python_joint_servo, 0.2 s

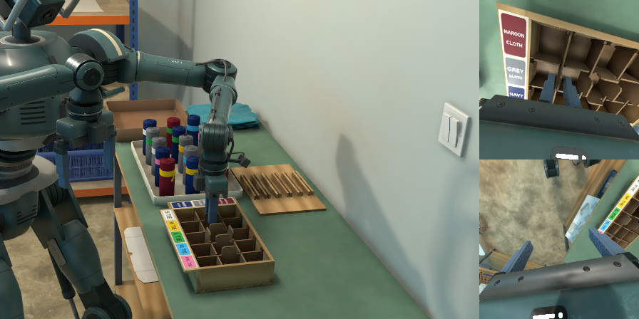R joints 111 42 -90 112 -70 97 -108, 389 -143 290, 0 0 -100, 0 100 0, 110. L joints 80 50 -95 106 81 -80 -70, 437 213 68, 0 0 -100, 79 -61 0, 18. Torso joints 372. Base. Camera 1395 -1069 921, -52 75 -40, 81 59 6
right.servo_j([1.942, 0.727, -1.572, 1.960, -1.219, 1.690, -1.887])
right.gripper.move(0.110)
left.servo_j([1.405, 0.866, -1.652, 1.856, 1.407, -1.404, -1.214])
left.gripper.move(0.018)
torso.move(0.372)
base.move(0.000, 0.000, 0.000)

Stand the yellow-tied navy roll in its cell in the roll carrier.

left.servo_j([1.434, 0.874, -1.631, 1.872, 1.436, -1.440, -1.213])
left.gripper.move(0.054)
